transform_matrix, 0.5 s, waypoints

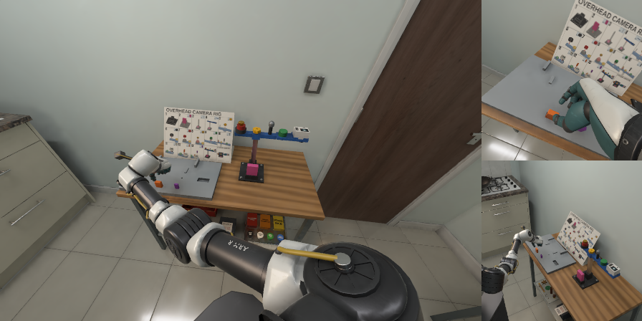R 739 -133 97, 22 18 -96, 68 -73 2, 14, tips 15 27 124, 15 67 125, 7 43 74, -10 40 66, -21 39 59. Base. Head -41 36. Camera 96 -59 645, 56 -53 -63, -66 -75 5
matrix: 0.694 0.684 0.223 0.739 0.660 -0.729 0.181 -0.133 0.286 0.022 -0.958 0.097; gripper: 0.014; thumb: 0.015 0.027 0.124; index: 0.015 0.067 0.125; middle: 0.007 0.043 0.074; ring: -0.010 0.040 0.066; little: -0.021 0.039 0.059
base: 0.000 0.000 0.000
head: -0.717 0.629

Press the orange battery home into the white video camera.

matrix: 0.701 0.684 0.202 0.739 0.660 -0.730 0.181 -0.131 0.271 0.007 -0.962 0.085; gripper: 0.015; thumb: 0.015 0.026 0.124; index: 0.015 0.068 0.125; ring: -0.010 0.041 0.066
head: -0.715 0.629
